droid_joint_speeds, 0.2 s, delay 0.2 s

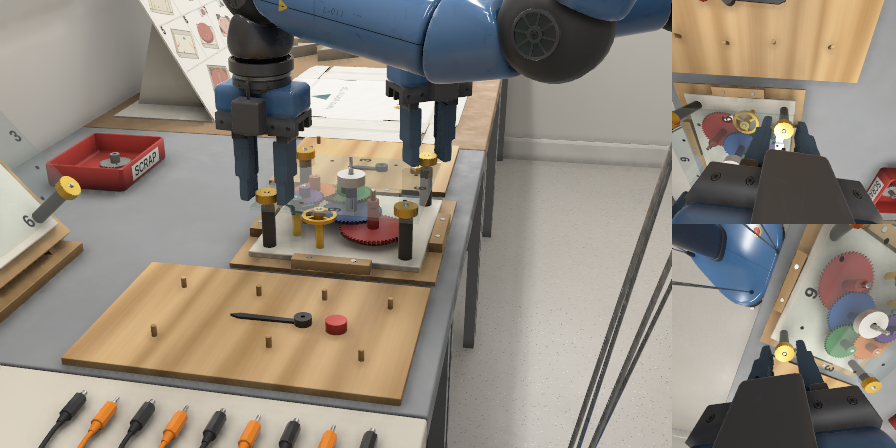R joints -22 -10 113 0 -103 -103, 352 -107 85, 0 0 -100, 82 57 0, 34. L joints -21 17 81 0 -98 103, 514 52 84, 0 0 -100, 99 -13 0, 34. Torso joints 831. Base. Camera 231 913 440, 21 -89 -40, -97 -22 -1

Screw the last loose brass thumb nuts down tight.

[-0.01, 0.00, -0.01, -0.01, 0.00, -2.09, 0.63, 0.00, 0.01, -0.01, 0.01, -0.01, 2.10, 0.63, 0.000, 0.000, 0.000, 0.00]
